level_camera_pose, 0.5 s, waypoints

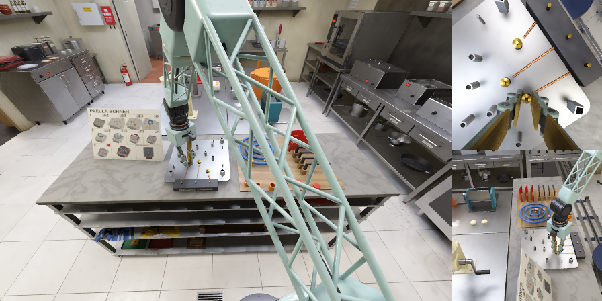R -211 675 660, 1 100 0, -67 0 -74, 20. Camera 726, 0 67 75, 100 0 0
R447669415501600500433500426020

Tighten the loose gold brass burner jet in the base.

R447669415500600500428500431032
